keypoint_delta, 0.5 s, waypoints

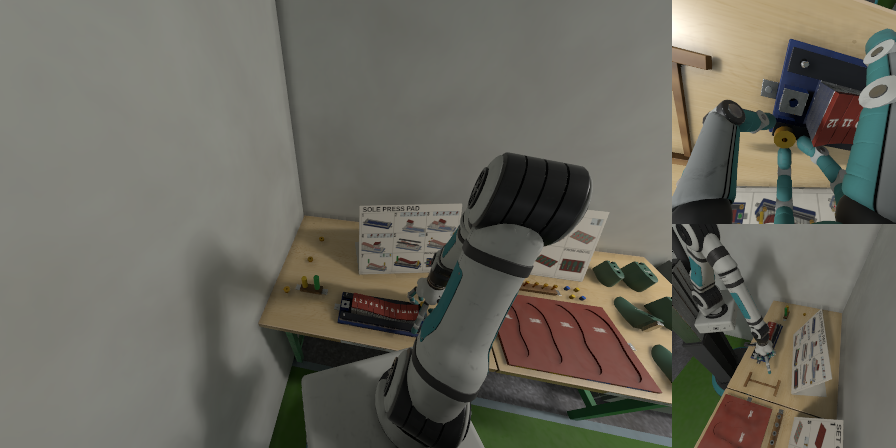R 323 785 393, 0 100 0, -64 0 77, 36, tips 0 -29 142, 112 -36 129, 15 20 144, -13 19 143, -110 -36 130. Base. Camera 1634, 0 69 72, 100 0 0

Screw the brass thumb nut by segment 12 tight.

R501501500507499488490499511t500496504i500500500m505506502r494507503l499500499 B500500500
